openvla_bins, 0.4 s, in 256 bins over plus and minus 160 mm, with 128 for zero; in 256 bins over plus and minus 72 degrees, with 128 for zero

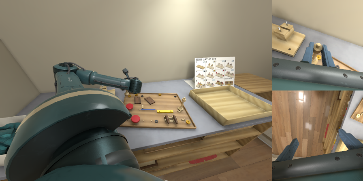R 430 90 152, 0 82 57, -54 -48 69, 110. L -70 -46 638, -32 -13 94, 94 -20 29, 23. Base. Head 57 34. Camera 495, 0 -82 -57

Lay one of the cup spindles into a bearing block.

128 128 128 128 128 128 255 68 91 135 128 141 102 1 128 128 128 128 128
